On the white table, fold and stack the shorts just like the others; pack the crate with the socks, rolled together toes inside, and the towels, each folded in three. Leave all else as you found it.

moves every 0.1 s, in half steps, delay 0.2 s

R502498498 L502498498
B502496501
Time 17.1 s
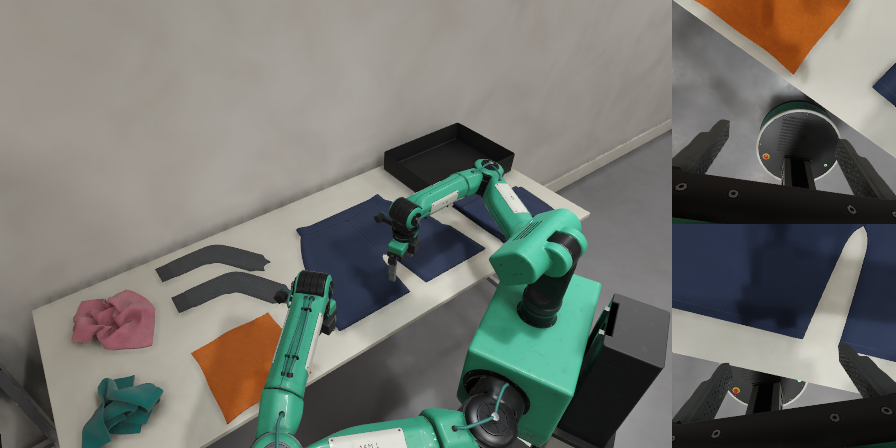C541 R539768504500600500551500586110e611726562 L481756423500600500552500586110e468713332

B508488504
B517476508
B524464511
B530455514
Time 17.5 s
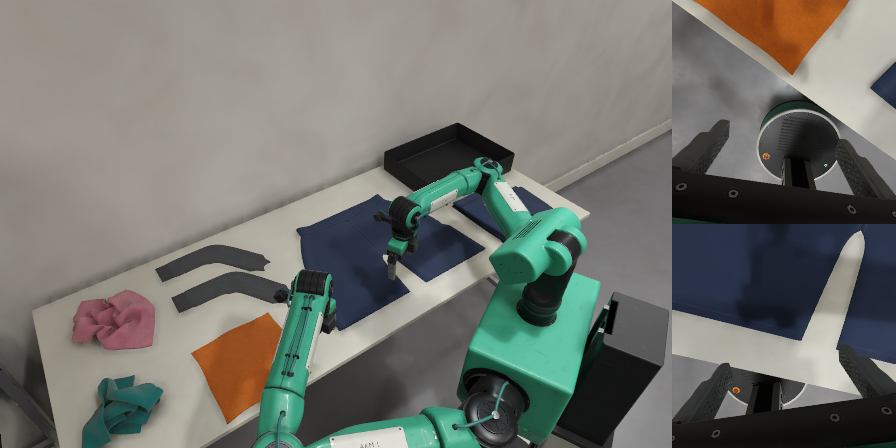C541 R538767507500600501550499587110e609726568 L481756426500600500551499586110e469713336

B533450515
B534449516
L502498496 B533452515
B529457513
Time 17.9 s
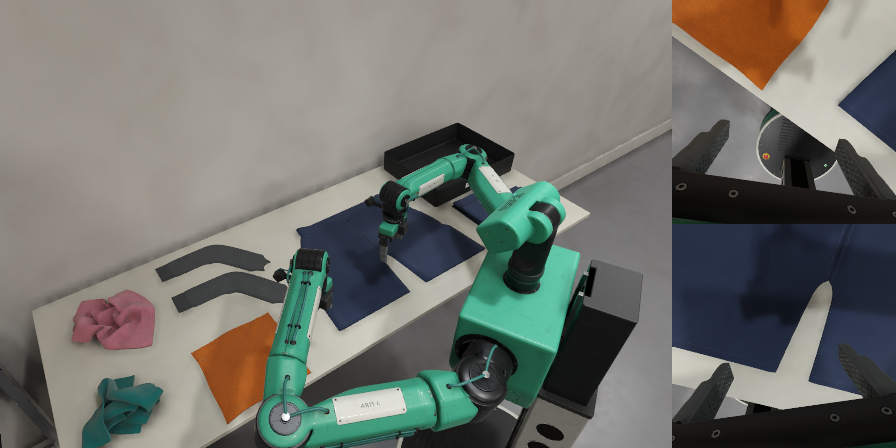C541 R532768530500600500546500589110e601726592 L478756446500600500547500588110e470713354

B523466510
B516477508
B508489504
R501496492
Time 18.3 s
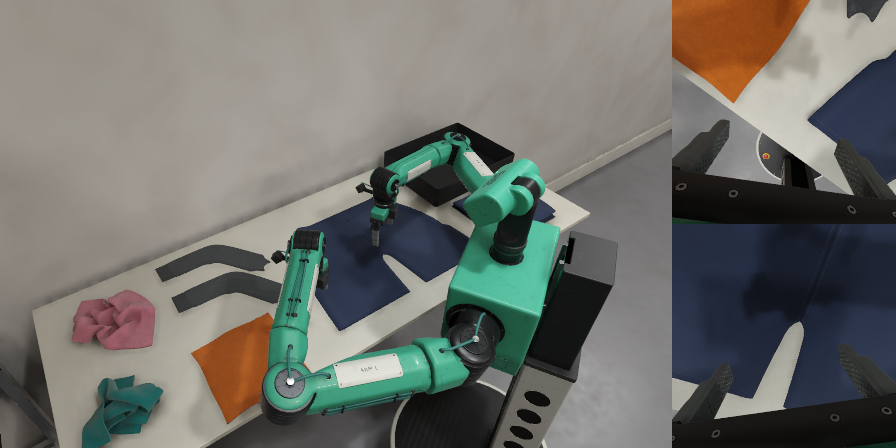C541 R527768544500600500544500590110e595726606 L476756459500600499545500590110e471713366

hold
hold
hold
R483504513500504500496 L505506508500504500496
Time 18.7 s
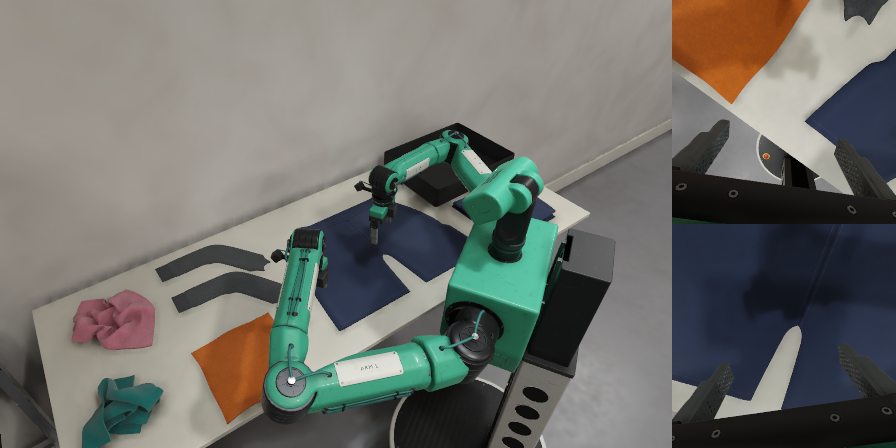C541 R527768545500600500543500590110e593726610 L476756459500600500544500590110e471713368

R467506518500508500491 L511512509500508500491
R459508521500510500500 L515516511500510500500
R456508523500510500496 L515516511500510500487
R458506523500510500500 L515516513500510500500
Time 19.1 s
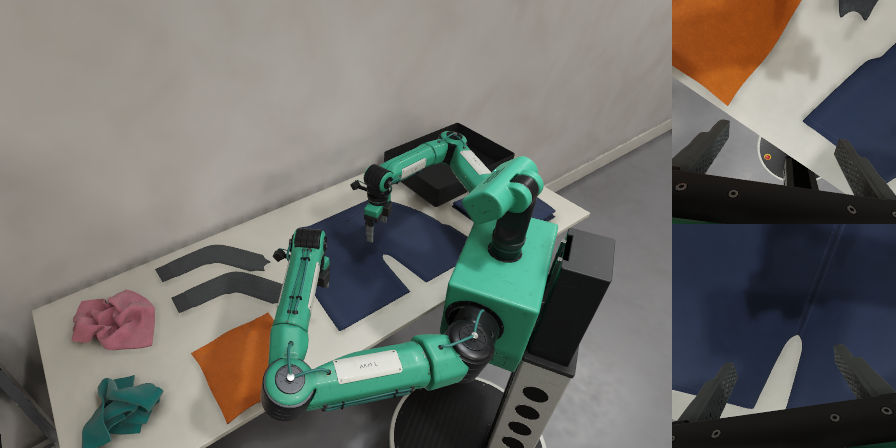C541 R522769548500600500547500589101e592727609 L477758461500600500547500588110e470714369

R459506521500510502496 L515516513500510500491
R458506523502510502500 L515516511500510500500
R458508523502510500496 L515514511500510500496
R459508521500510500500 L515514513502510500500
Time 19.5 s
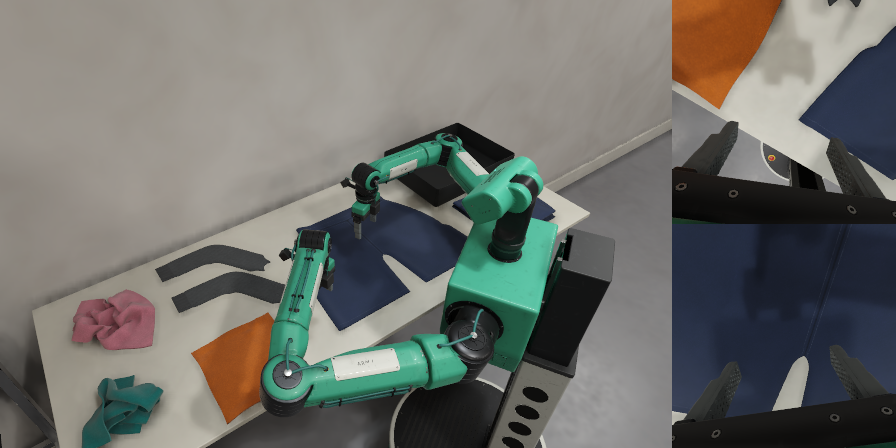C541 R511771553500600500554500584093e587728608 L480762464501600499554500584092e469716373

R458508523500512502495 L513516513502510500496
R458508523500512502500 L513516511500510500500
R458508523500510500496e475500490 L515516511500510502495
R458506523502510500500e473494488 L515514513500510502500
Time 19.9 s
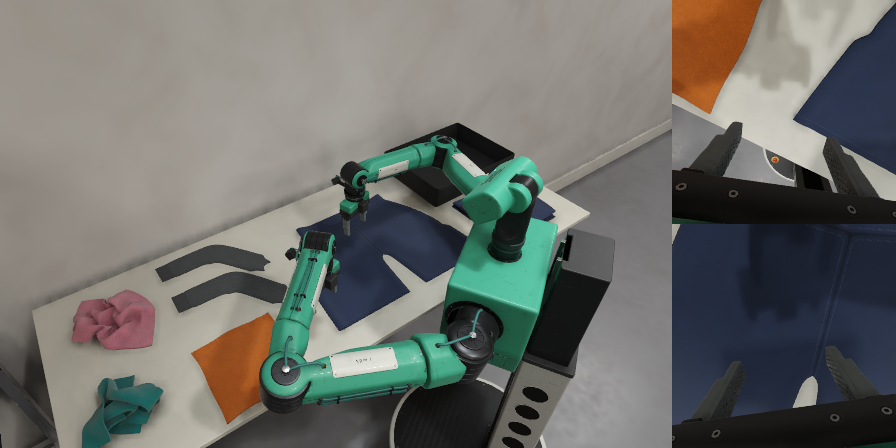C541 R503773558500600500560500580084e584729607 L482765467501600500560500580084e468717375

R457506521502510500496 L515514513500510500496
R457508521500510502500 L515516511500510500500
R458508523500510502495 L513516511500510500496
R460506524500510500500 L515516513500510500500
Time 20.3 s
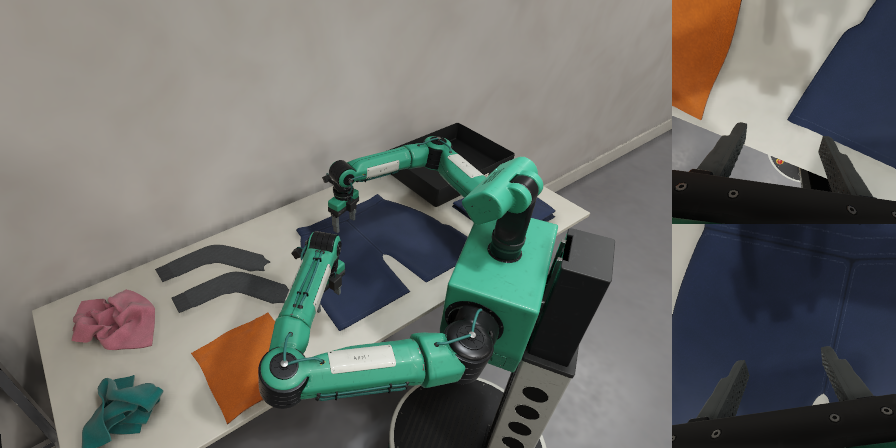C541 R493775563500600500566500575076e577729604 L485769470500600500566500575075e467719379

R458506523502510500496 L515516513500510500495
R457508521502510500500 L515516511500510500500
R459508521500510502496 L513516511502510500496
R459508521500510502500 L513514513502510500500
